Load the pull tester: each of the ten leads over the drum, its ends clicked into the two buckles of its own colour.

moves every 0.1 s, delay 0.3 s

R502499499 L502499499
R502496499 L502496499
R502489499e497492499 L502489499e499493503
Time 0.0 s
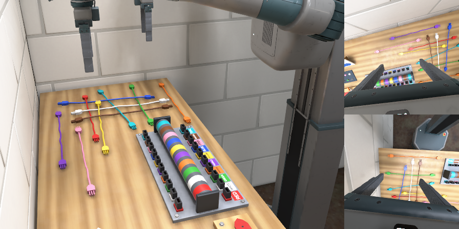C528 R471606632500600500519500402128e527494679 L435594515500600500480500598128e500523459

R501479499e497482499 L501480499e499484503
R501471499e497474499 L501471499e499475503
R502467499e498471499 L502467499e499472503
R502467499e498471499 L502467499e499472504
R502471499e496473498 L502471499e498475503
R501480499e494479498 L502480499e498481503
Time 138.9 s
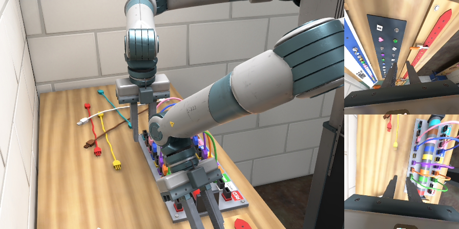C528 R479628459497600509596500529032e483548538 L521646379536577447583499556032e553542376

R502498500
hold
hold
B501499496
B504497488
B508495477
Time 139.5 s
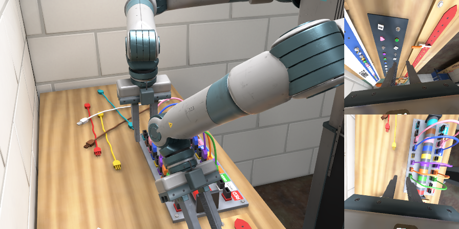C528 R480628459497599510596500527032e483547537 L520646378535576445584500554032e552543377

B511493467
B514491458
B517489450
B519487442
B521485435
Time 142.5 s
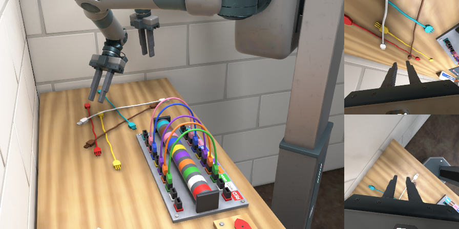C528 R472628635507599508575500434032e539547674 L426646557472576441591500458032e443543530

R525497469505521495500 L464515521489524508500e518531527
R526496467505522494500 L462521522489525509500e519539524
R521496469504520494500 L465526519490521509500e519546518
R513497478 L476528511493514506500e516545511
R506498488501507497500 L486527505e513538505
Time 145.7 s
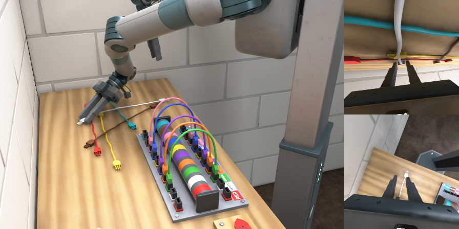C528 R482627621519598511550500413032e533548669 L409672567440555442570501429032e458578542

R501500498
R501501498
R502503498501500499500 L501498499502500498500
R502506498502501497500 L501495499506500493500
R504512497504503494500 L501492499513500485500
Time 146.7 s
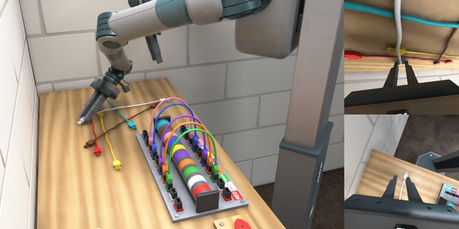C528 R483631621525596514548500412032e530550666 L410670567448568449570500428023e450572534

R514557488510510477500e467543438 L510491511529500471500
R511553491507508482500e478545445 L508493509522500479500
R508542494504505489500 L506495506514500487500
R505528498502502495500 L504496504508500493500
R504516500
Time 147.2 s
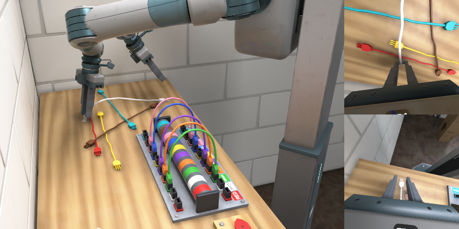C528 R488650615556580520534499406032e516563646 L413667569487598486570499429023e438562504

hold
hold
hold
hold
hold
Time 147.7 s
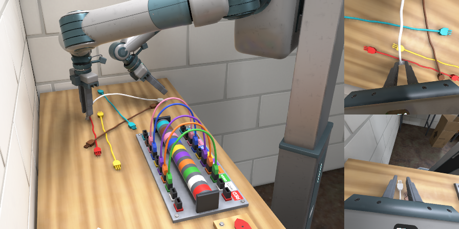C528 R490662614565573520530500405032e513572636 L414666571499600499570500429023e437563497

hold
R502499502 L503498501
R503499502
hold
L502499501
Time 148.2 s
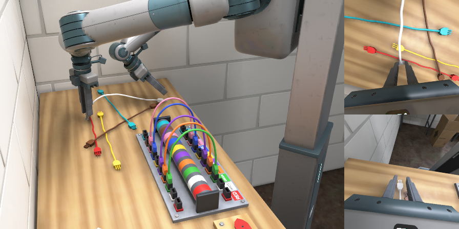C528 R489662614564574521531500405032e513572636 L414666571499600499570500429023e437563497

hold
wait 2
R498506499500495501500
R494513498499490503500
R494522497499489503500
R495525498
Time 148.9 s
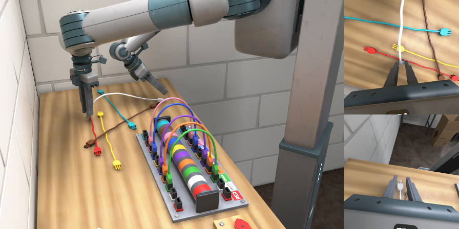C528 R490662614564574521531500405032e514572636 L414666571499600499570500429023e437563497

R499522499500496501500
R500515500500498501500
R501508500
hold
hold
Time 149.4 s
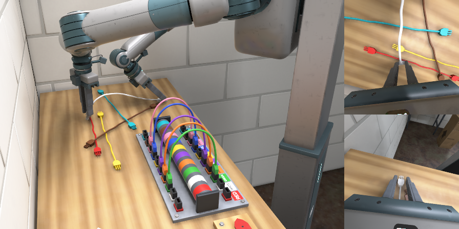C528 R487669614560575526540500408032e513577631 L414666571499600499570500429023e437563497

hold
hold
R502499501500500500468 L501498500
L501497500
L501496500
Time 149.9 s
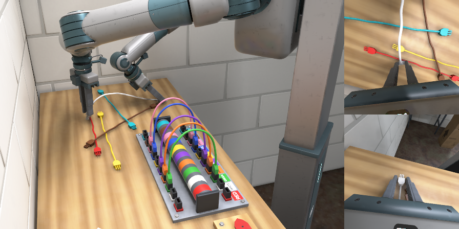C528 R487672613560576527541500409032e513578630 L414666571499600499570500429023e437563497

R501497500500500501500 L502495500
R501489497499500502500 L502491499500501499500
R500478492498501505500e501482516 L503485497501502498500
R499466481495502512500e505469532 L505475492504505495500
R498456470492504519500 L508466487507508492500
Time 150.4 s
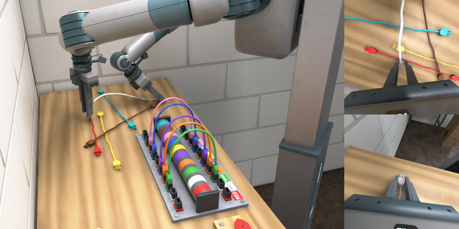C528 R487671614559576527541500409023e513578630 L414666571499600499570500429023e437563497

R498450458489507527500 L510459481510511489500
R498448449488510532500 L512457477511513485500
R499447444487512536500 L513455476512515483500
R498447441487513538500 L514454477512517481500
R497445441487511540500 L516451479511518481500e501491474
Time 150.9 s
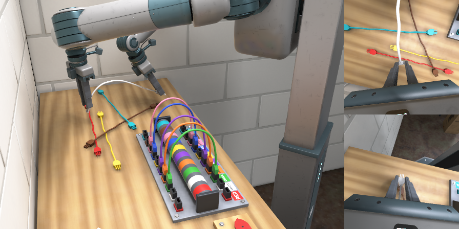C528 R486657604541589518537502407023e515566643 L416655567508599506563500422023e435559487

R496442442487509542500 L519447482510519480500e500490485
R497439448488506541500 L523443488509519481500e498487496
R500438458490505537500 L525440495507519482500
R502444470493504530500 L525445502505517485500
R502454481495503523500 L523454506503514489500
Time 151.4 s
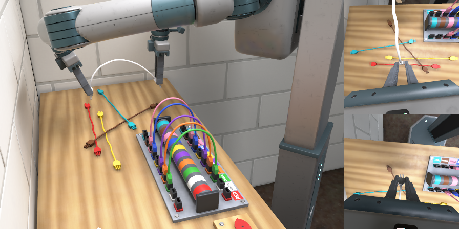C528 R485636581489599500522502402023e523556658 L422636558535592516543500410023e436555473

R501468489497502516500 L517468506501510493500
R501479494498501510500 L512480504501506495500
R501489496 L508489502
L504494501
R502498499500500501500 L503497500500501500500
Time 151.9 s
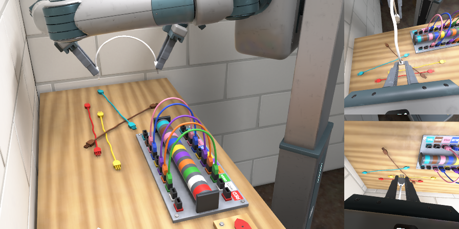C528 R485617571454589492517500401023e524553660 L430617559553584513524500403023e435550475

R502498500
hold
hold
hold
B496502501
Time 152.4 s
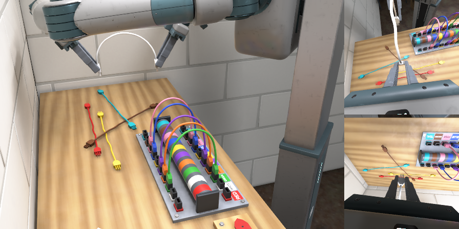C528 R485615570452587492517500401023e524553659 L431615559555583512521500402023e435550476

B488506503
B478511505
R504498496 B469515506
B461518508
B454521511
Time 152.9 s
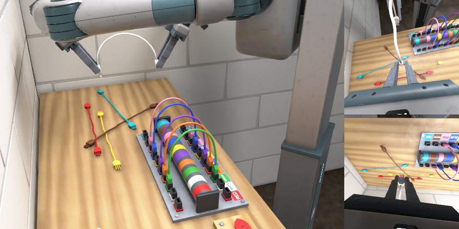C528 R486616567452587491517500402023e524553657 L432616556555583512522499402023e436550473

B448524512
B443527513
B440529514
B437530514
B436530514
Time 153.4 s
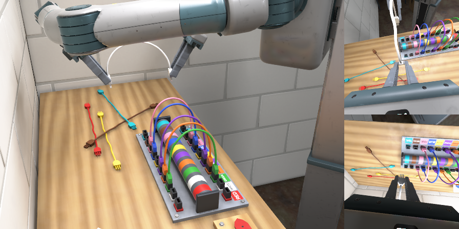C528 R500615541452587490521500402023e533553635 L446615528554583514525500403023e451550448

B436530515
B438529515
L501499502 B441527513
B445525512
B451523511
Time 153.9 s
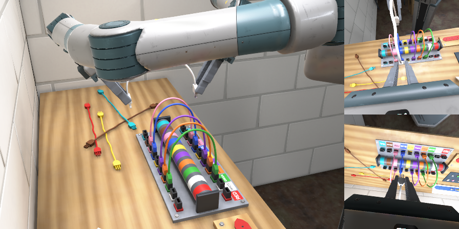C528 R520615506453587488526500403023e548553602 L467615490553583517531500405023e476550411

B457521510
B465517508
B473513506
B482508504
B491504502
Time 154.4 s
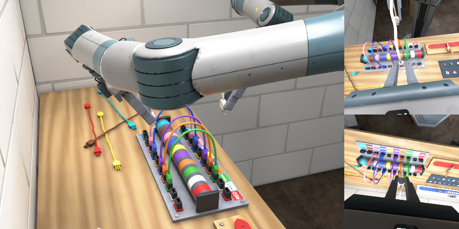C528 R537615479453587486530500405023e562553575 L485615461553583520534500406023e498550382

hold
hold
hold
hold
hold
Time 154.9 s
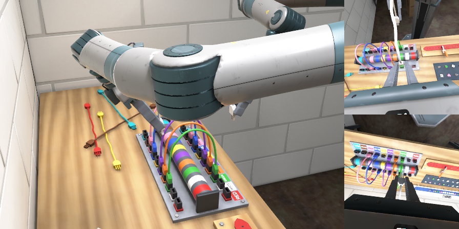C528 R541615473453587485531500405023e567553567 L490615454553583520535500406023e505550373

hold
hold
hold
hold
hold
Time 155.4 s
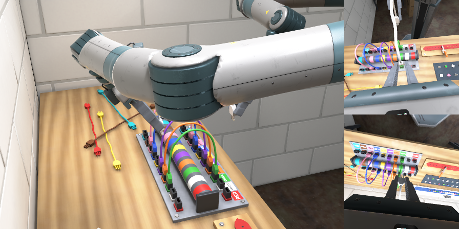C528 R541615472453587485531500405023e567553567 L490615454552583520535500406023e505550372

hold
R500495493499501505500 L509495500501503498500
R498496485497502509500 L514495499501506496500
R493515475497502510500 L518515492502507495500
R488541468e492542472 L517541484501505495500
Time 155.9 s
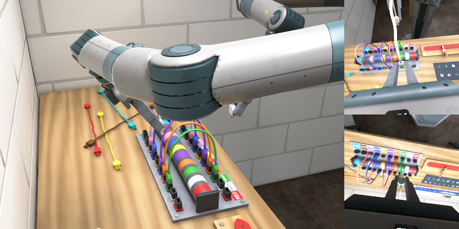C528 R541615473453587485531500405023e567553567 L490615454553583520535500406023e505550373

R486565470e498552474 L515566481501502496500
R487577477e506555480 L512578485501500497500
R491578487e513553489 L510579492
R495573495e517548496 L509573499
R498560499e516538499 L507559501
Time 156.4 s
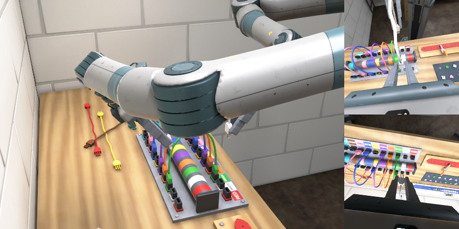C528 R537628463445582484529500404023e564564558 L495628450559579518529500404023e506556371

R500546501e513528499 L505545501
R501529501e509517500 L503529500
R501517500e505509501 L502517500
hold
hold
